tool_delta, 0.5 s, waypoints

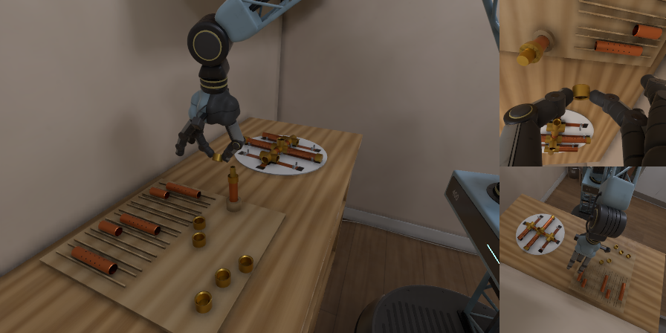R -83 306 658, -3 98 21, -93 -10 34, 22, tips 0 -26 175, 30 94 177, 0 20 178, -30 94 176. Base. Camera 437, 0 47 88, 100 -1 0

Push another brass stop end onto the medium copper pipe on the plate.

R416529571498553514485t500514495i500500500m500479492r500501500 B500500500
